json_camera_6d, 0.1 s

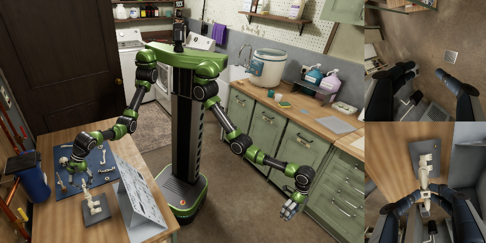R -489 317 1037, 12 92 37, 89 -26 37, 12, tips 0 -14 145, 12 15 146, -12 14 146. L 523 474 1042, -47 88 7, 72 34 61, 40, tips 0 29 146, 12 -28 147, -12 -28 147. Base. Camera 1069, 2 -83 -55
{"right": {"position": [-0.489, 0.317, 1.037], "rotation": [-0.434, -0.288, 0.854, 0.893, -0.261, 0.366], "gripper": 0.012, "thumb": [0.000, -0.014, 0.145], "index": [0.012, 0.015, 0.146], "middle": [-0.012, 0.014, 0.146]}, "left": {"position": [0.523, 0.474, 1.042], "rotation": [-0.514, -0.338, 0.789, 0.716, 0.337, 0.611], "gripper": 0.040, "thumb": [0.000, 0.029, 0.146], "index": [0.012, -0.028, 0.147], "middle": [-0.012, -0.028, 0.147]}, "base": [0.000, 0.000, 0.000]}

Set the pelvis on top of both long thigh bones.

{"right": {"position": [-0.489, 0.323, 1.042], "rotation": [-0.434, -0.287, 0.854, 0.893, -0.260, 0.367], "gripper": 0.000, "thumb": [0.000, -0.001, 0.139], "index": [0.012, 0.002, 0.141], "middle": [-0.012, 0.001, 0.141]}, "left": {"position": [0.523, 0.474, 1.042], "rotation": [-0.514, -0.338, 0.789, 0.716, 0.337, 0.611], "gripper": 0.040, "thumb": [0.000, 0.028, 0.146], "index": [0.012, -0.028, 0.147], "middle": [-0.012, -0.027, 0.147]}, "base": [0.000, 0.000, 0.000]}
